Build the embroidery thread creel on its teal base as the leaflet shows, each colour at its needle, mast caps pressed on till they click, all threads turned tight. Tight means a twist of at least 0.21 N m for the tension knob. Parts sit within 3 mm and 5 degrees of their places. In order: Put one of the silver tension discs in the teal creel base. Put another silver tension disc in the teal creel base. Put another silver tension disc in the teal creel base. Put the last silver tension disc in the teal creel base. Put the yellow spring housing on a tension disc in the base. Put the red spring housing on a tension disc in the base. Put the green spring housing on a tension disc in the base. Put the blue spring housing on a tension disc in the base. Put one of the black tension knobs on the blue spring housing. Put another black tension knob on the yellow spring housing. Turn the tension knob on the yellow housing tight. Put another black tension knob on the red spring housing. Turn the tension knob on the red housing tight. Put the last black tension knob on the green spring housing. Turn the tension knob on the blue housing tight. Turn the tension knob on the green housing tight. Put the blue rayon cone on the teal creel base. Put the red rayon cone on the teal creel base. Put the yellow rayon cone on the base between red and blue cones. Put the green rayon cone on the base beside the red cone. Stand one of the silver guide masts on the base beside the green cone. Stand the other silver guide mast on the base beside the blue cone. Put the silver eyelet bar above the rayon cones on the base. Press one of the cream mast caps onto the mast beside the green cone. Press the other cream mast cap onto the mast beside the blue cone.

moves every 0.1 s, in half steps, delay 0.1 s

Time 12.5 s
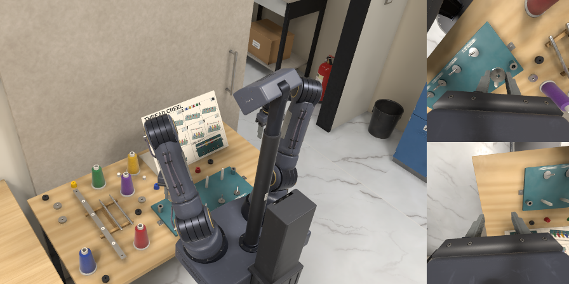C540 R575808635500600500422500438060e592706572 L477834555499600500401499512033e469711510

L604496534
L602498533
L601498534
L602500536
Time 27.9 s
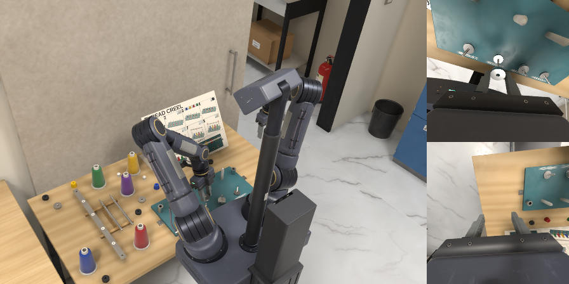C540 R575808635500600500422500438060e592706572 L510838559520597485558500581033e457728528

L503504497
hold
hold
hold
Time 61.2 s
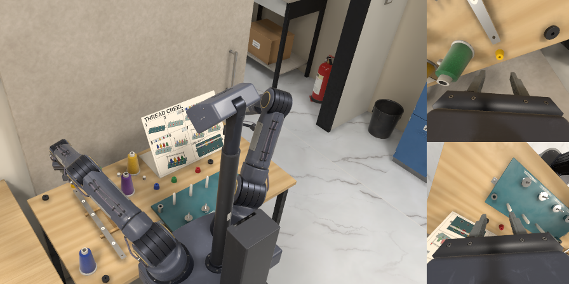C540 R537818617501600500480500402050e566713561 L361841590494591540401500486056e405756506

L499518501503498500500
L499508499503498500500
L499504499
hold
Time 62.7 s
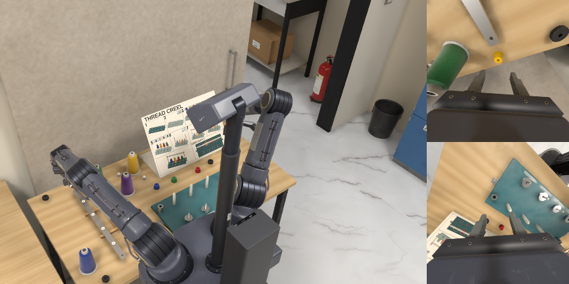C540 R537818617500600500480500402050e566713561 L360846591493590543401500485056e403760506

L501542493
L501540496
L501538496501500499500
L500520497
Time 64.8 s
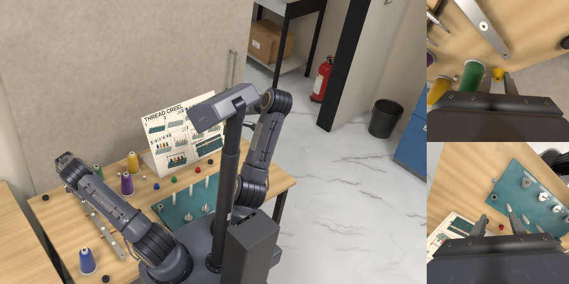C540 R537818617501600500480500402050e566713561 L373846582502590544400499505026e402750498

L607478460500538500500
L609480461500538500500
L609482464499536499500
L610482465499538499500
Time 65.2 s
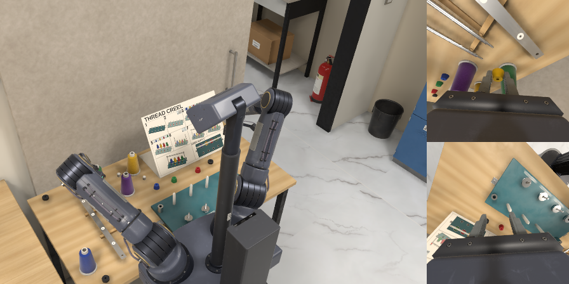C540 R537818617501600500480500402050e566713561 L395841574513590542405499532026e404740490

L611484467500538497500
L609486470500536497500
L607486471500536500500
L610486474500538500500
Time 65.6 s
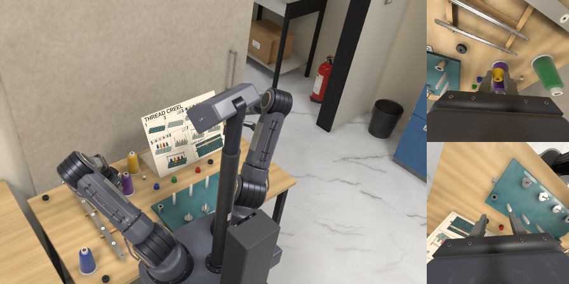C540 R537818617501600500480500402050e566713561 L419838567524590536417500556026e407734487

L609488475500536500500
L612490475500536500500
L610490477500536500500
L607490479499538499500
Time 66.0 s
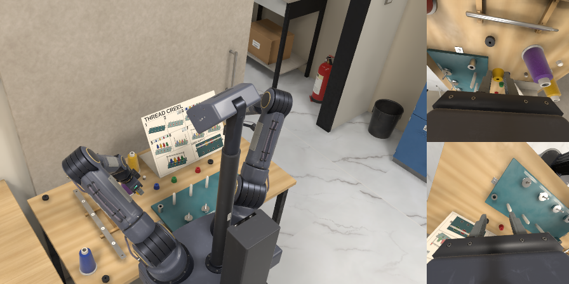C540 R537818617501600500480500402050e566713561 L445835562534590527438499578026e412729490

L610490479499538499500
L610492482500536500500e534494539
L610492485500536500500e539496546
L609494489500536500500e539504549
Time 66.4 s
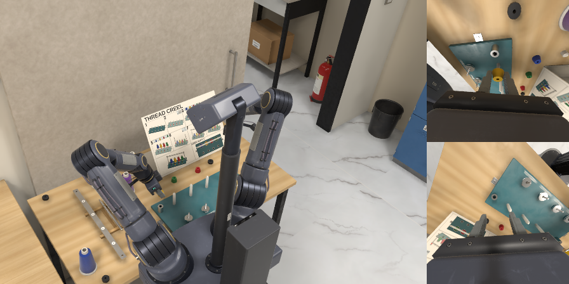C540 R537818617501600500480500402050e566713561 L466834558539590518459500591026e417728496

L609494492501536499500e539510552
L609496495501536499500
L606498498500536500500
L603504504500534500500
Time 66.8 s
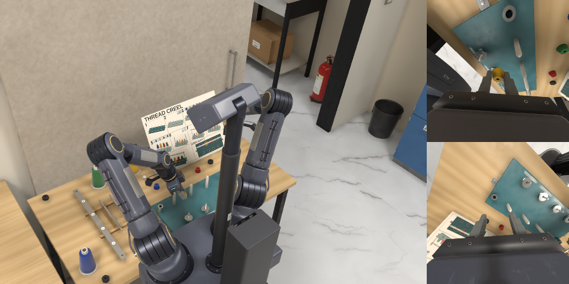C540 R537818617501600500480500402050e566713561 L490833557543590507485500599026e426729507

L598510509500532500500
L567516507501524499500
L535520501501514499500
L514518500501506499500
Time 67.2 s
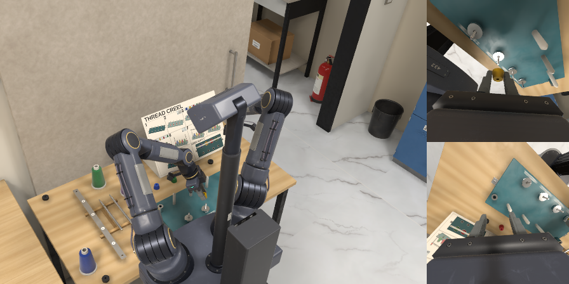C540 R537818617500600500480500402050e566713561 L509835559543590496508500600026e437735519

L507516499
L504512499500502500500
hold
L501502499
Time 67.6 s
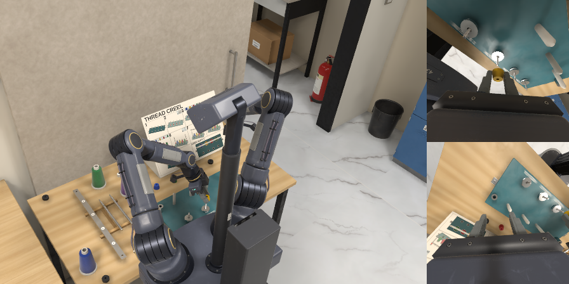C540 R537818617500600500480500402050e566713561 L511839559543590495511500599026e438738522

hold
hold
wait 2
L496508493
L493520490
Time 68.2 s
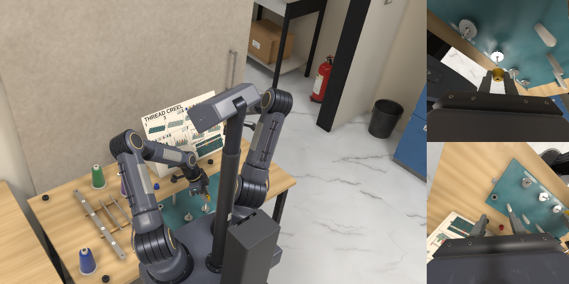C540 R537818617500600500480500402050e566713561 L512839559543590495512500599026e439738522

L496528493
L499526496
L500516497
hold
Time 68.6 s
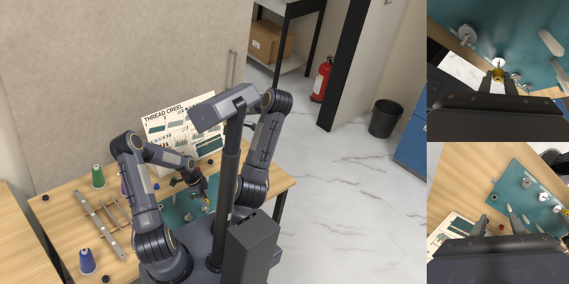C540 R537818617500600500480500402050e566713561 L511844558543590495512500599026e438741524

hold
hold
hold
L499516499
L499532499
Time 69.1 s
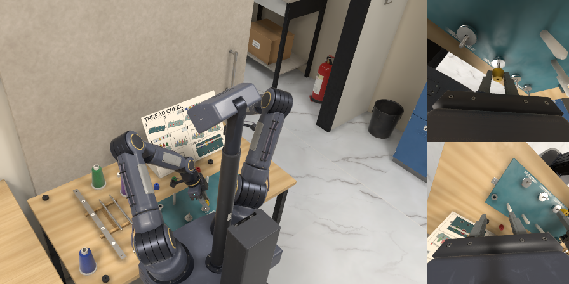C540 R537818617500600500480500402050e566713561 L511845558543590495512500599026e439742524

L500532497
L500522497500500500518
L500510497
hold
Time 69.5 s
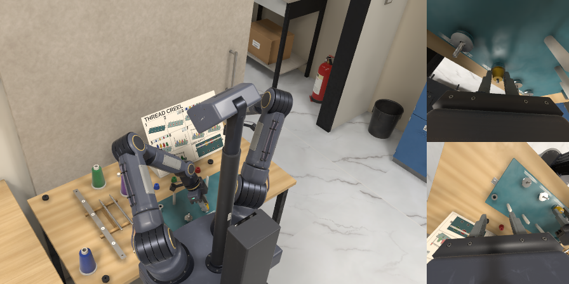C540 R537818617500600500480500402050e566713561 L511852558543590495512500599026e439745527

hold
hold
hold
hold
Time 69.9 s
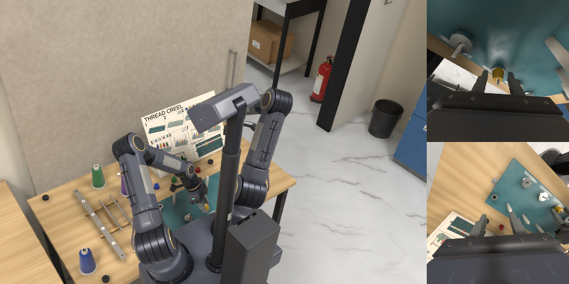C540 R537818617500600500480500402050e566713561 L511852558543590495512500599044e439746527

hold
R490488499500492503500 L499472499
R476480502501484504500 L494444497500496500500
R455484506501476507500 L476424487501484504500
R436498510501470510505 L453418476500470508500
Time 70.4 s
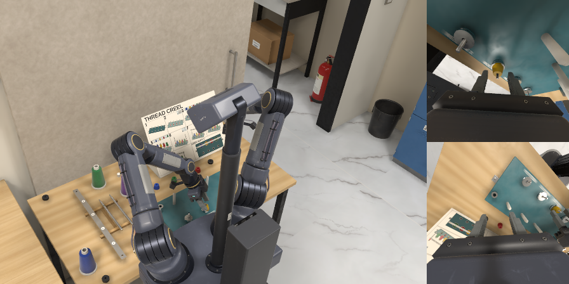C540 R535817617499600500486500401050e566712560 L510846558543590495511500599044e438742524

R431512510501468510500 L430426468499462510500
R431522510500468508500 L418442461499462510500
R432530509499466510500 L408454457499462510500
R435534509499466510500 L404464455496462510500
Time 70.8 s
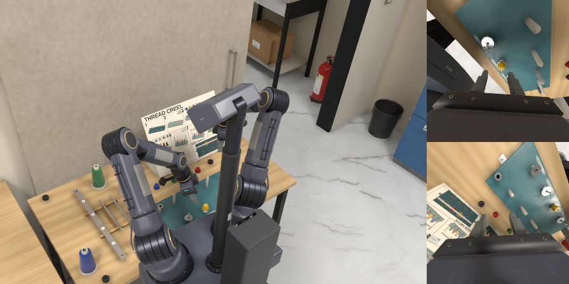C540 R521819620492600499509500400051e563716567 L497831552537593506486500599044e435724507

R442538507499468510500 L402470454496462510500
R446542506499468510500 L401472453496462510500
R452550506499468510500 L399476451496462510500
R458556503497468509500 L396478448493462510500
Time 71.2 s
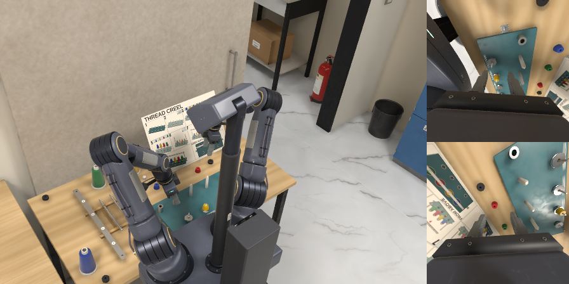C540 R508827622486599495533499406055e559724578 L476824543528595513458500591044e432713487

R469560500497468509500 L401480450493464510500
R477560500497470509500 L401482450493464510500
R489548500496478507500 L399484451492462509500
R496530499497484506500 L399486448492462506500
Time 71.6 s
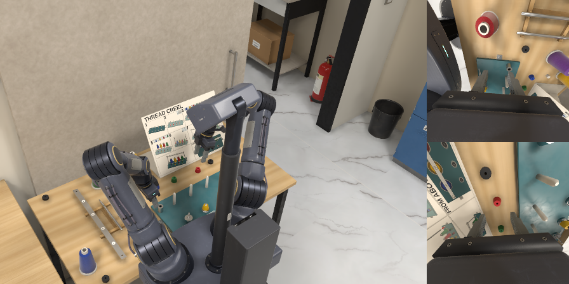C540 R500842623482597487557500418055e557737589 L451819531516598515432500573044e433708465

R500518497500490503500 L396486448493462507500
R499510496500494500500 L399488448492462509500
R499506496 L398488447490462507500
L398490447489462506500
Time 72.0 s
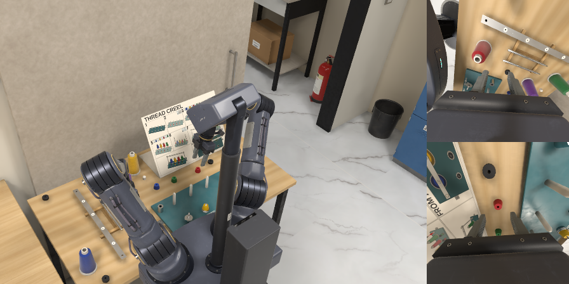C540 R500846623481597485562500422055e557739591 L432817522508599513416500554044e435706456

L396492448490462504500
R501498499 L399494448490462504500
L399498446490462504500
L405504448489464503500
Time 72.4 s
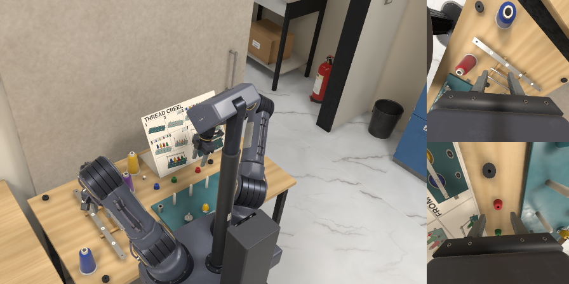C540 R500846623481597485562500422055e556740591 L410815511503600507404501527044e435707452

L421512458490468501500
L443516469493476501500
L472512483496488501500
hold
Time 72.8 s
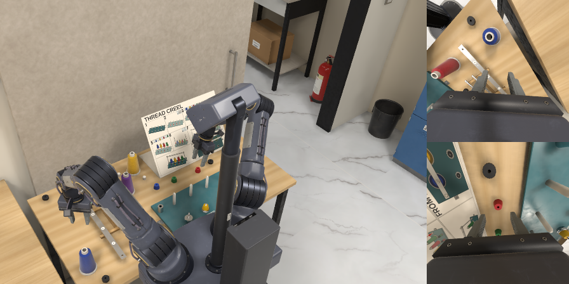C540 R500846623481597485562500422055e556740591 L393817502501600501400501505044e431708455

hold
hold
hold
hold
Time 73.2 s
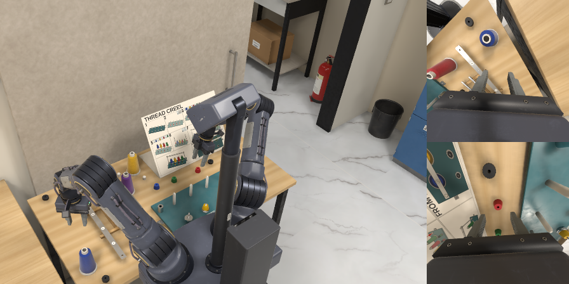C540 R500846623481597485562500422055e557740591 L392818502500600500400500503044e430709455

L500500500
hold
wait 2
R500516497
R497536494500500503500
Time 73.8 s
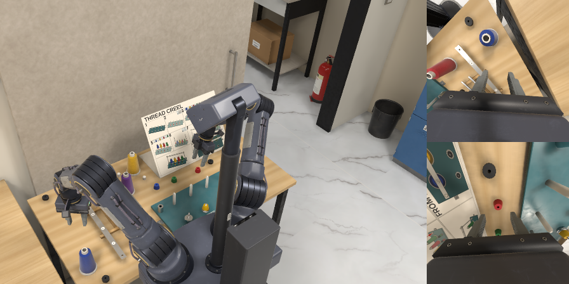C540 R500846623481597485562500422055e557740591 L392818502500600500400500503044e430709455

R497546494
R501544496
R501540499
R501536499
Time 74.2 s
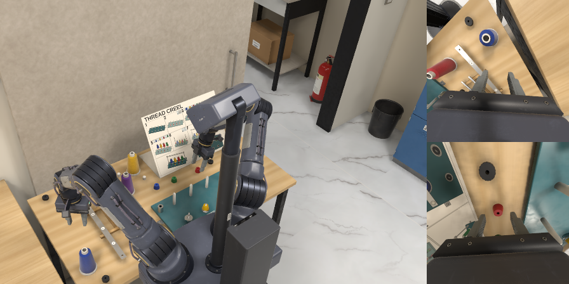C540 R499855622480597484562500422055e556745594 L392818502500600500400500503044e430709455

R501520499
hold
R500498497
hold
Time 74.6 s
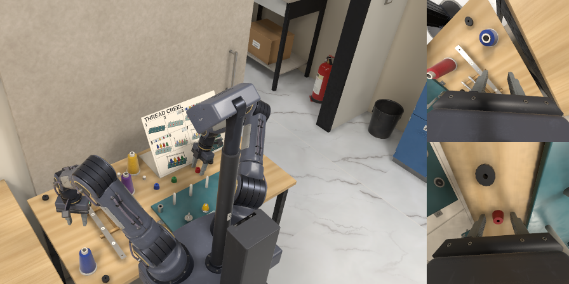C540 R499860622480597484562500422055e555748596 L392818502500600500400500503044e430709455

R501500499500500500460
R501498499500500500460
R501498499500500500460
hold
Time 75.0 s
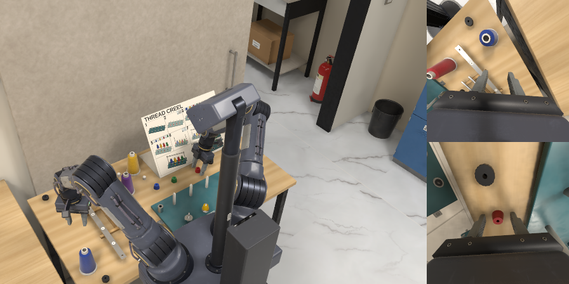C540 R499860622480597484562500422054e555748596 L392818502500600500400500503044e430709455

R500498500500500500473
hold
R500494497
R501474496500498500500
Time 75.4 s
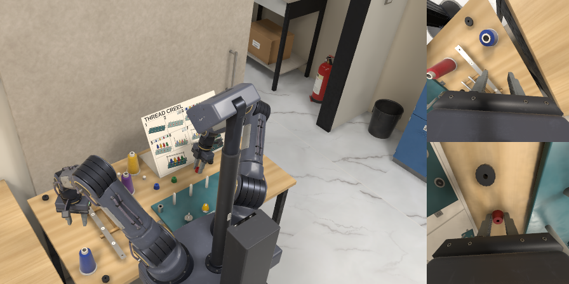C540 R499860622480597484562500422027e555748596 L392818502500600500400500503044e430709455

R503448494500494500500
R508422486500484500500e522458474
R515408470500474500500
R529410450500468500500
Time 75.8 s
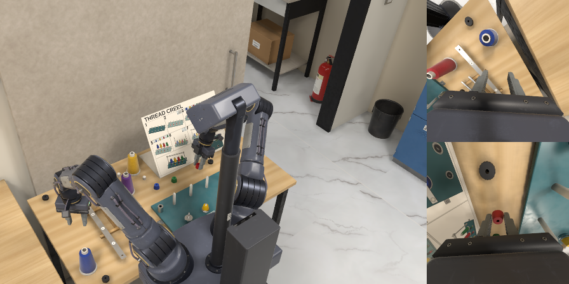C540 R500847620482597483568500427027e559739590 L392818502500600500400500503044e430709455

R538424433499466499500
R545440420499468499500
R549452413500468500500
R553466406500466500500
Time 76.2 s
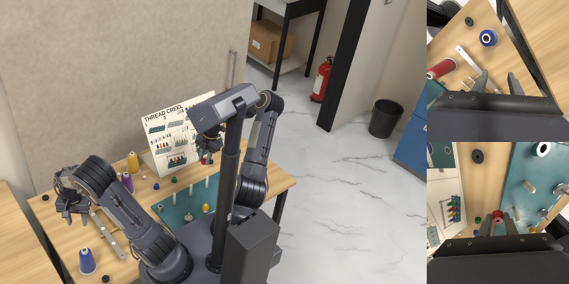C540 R507833608486597480582500443027e564729581 L392818502501600500400501503044e430709455

R553476406499466499500
R556488403499466499500
R556500403499468499500
R550520412499468501500
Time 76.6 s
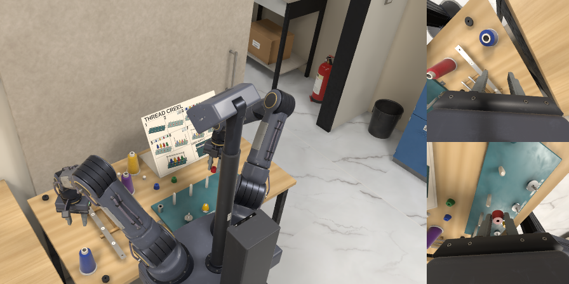C540 R519828588492597478594500465027e570718567 L392818502501600500400501503044e430709456

R543536425499470501500
R528542452500480500500
R513536476500488500500
R504526493
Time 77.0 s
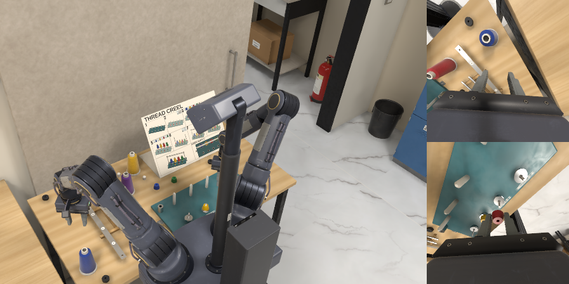C540 R528836573496597476599500486027e572717565 L392818502500600500400500503044e430709456

R503520497500496500500
R503514497 L503498497
R501506499
R501502499501500499500
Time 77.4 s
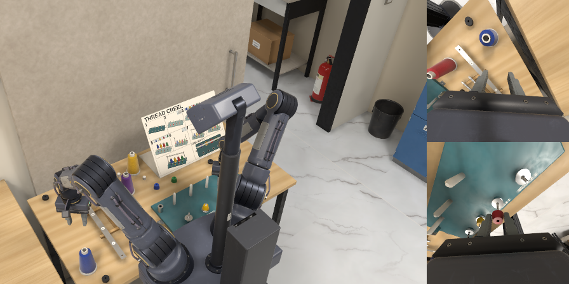C540 R528839572497597475599500489027e572719568 L392818502500600500400500503044e430709456

hold
hold
R500512497
R500522494499500501500
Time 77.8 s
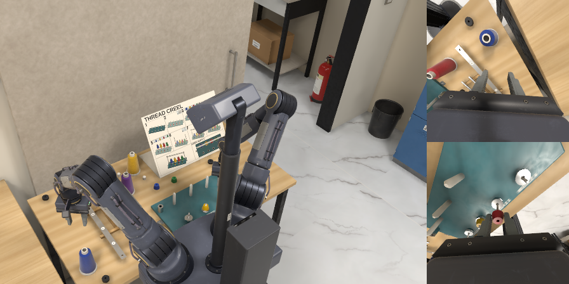C540 R528840572498597476599500489027e571719568 L392818502500600500400500503044e430709455

R501528496
R501526499
R500516500
hold
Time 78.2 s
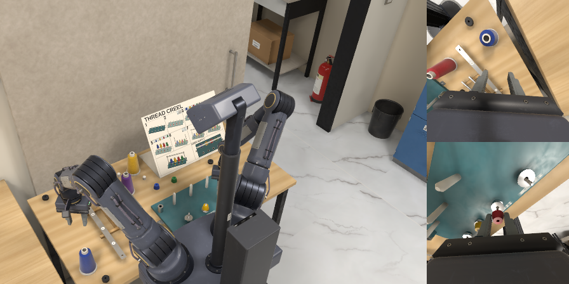C540 R528846571497597475599500489027e571723574 L392818502500600500400500503044e430709455

hold
R501516499
R501532499
R501532499
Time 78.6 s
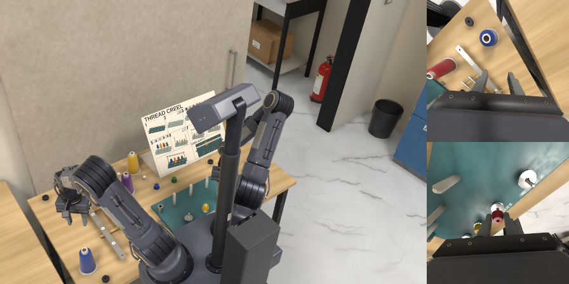C540 R528847572497597475599500489027e570725575 L392818502500600500400500503044e430709455

R501520499500500500517
R501510499
hold
hold
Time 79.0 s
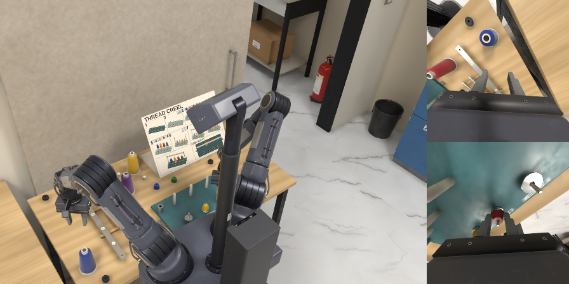C540 R528852572497597475599500489036e569728580 L392818502500600500400500503044e430709455

hold
hold
R501474499
R497450500501502501500
R479432510501514501500
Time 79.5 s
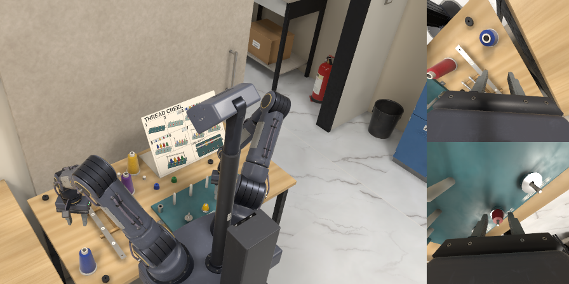C540 R528851572497597475599500489044e570727578 L392818502500600500400500503044e430709455

R455426523500526500500
R432438537500530500500
R415458546500532500500
R407476552500534500500
